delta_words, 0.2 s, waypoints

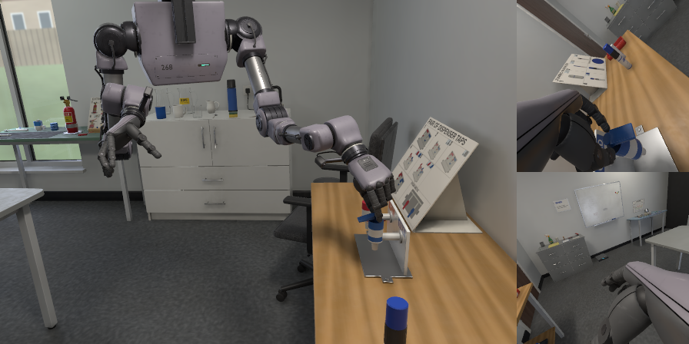R -310 236 892, 51 67 -54, -74 2 -67, 96, tips 15 -12 123, 26 105 124, 5 106 125, -16 106 122, -40 102 103. L 266 382 844, 31 95 -7, -17 13 98, 12, tips 14 -27 124, 22 -66 125, 5 -44 65, -12 -41 58, -27 -39 52. Base. Camera 525, -1 30 95, 100 5 0

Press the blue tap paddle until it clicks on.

L right 0 open 3t500503500i500498500m500500507r500501506l500501505 B500500500
